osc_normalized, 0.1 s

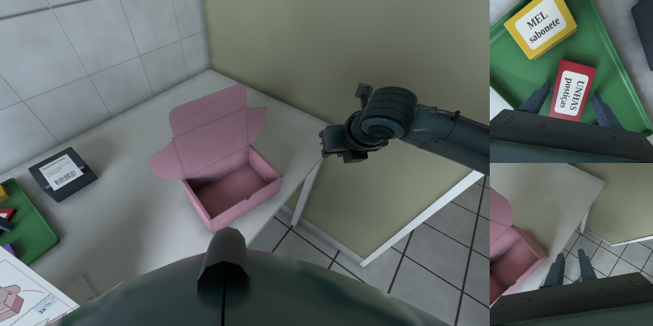R 462 -237 1007, 46 -2 -89, 0 -100 2, 26. L 408 643 838, 10 0 -100, 1 -100 0, 79. Base. Head -4 49. Camera 107 -5 1396, 65 -4 -76, -6 -100 0

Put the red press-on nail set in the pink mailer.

[0.000, 0.000, 0.000, 0.000, 0.000, 0.000, 0.53, -0.002, -0.001, -0.003, 0.000, 0.000, 0.000, 0.04, 0.000, 0.000, 0.000, 0.000, 0.000]
